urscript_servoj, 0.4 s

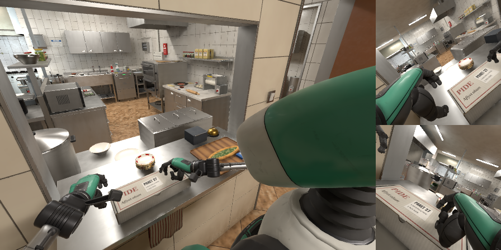R joints 47 46 -68 115 6 -40 75, 516 -16 80, 40 41 -82, 83 21 51, 17, tips 21 44 80, 21 87 125, 4 65 125, -10 40 66, -23 38 60. L joints 15 84 -19 128 51 -33 46, 481 240 166, 37 -25 -89, -88 19 -42, 50, tips 15 -14 124, 24 -79 125, 6 -80 125, -10 -40 66, -21 -39 60. Torso joints 427. Base. Camera -13 246 606, 74 -52 -42, -58 -82 0
servoj([0.8242, 0.7960, -1.1784, 1.9993, 0.1106, -0.6914, 1.3033]) # right
rq_move(211) # right
set_thumb([0.021, 0.044, 0.080]) # right
set_index([0.021, 0.087, 0.125]) # right
set_middle([0.004, 0.065, 0.125]) # right
set_ring([-0.010, 0.040, 0.066]) # right
set_little([-0.023, 0.038, 0.060]) # right
servoj([0.2639, 1.4658, -0.3349, 2.2304, 0.8970, -0.5708, 0.7986]) # left
rq_move(122) # left
set_thumb([0.015, -0.014, 0.124]) # left
set_index([0.024, -0.079, 0.125]) # left
set_middle([0.006, -0.080, 0.125]) # left
set_ring([-0.010, -0.040, 0.066]) # left
set_little([-0.021, -0.039, 0.060]) # left
set_torso([0.427])
set_base([0.000, 0.000, 0.0000])

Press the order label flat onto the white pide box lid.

servoj([0.7985, 0.8153, -1.1996, 1.9690, 0.0527, -0.6339, 1.3474]) # right
set_middle([0.004, 0.064, 0.126]) # right
set_ring([-0.010, 0.040, 0.067]) # right
set_little([-0.022, 0.039, 0.060]) # right
servoj([0.2661, 1.4598, -0.3364, 2.2287, 0.8963, -0.5751, 0.7945]) # left
rq_move(121) # left
set_index([0.024, -0.080, 0.125]) # left
set_base([0.000, 0.000, -0.0001])
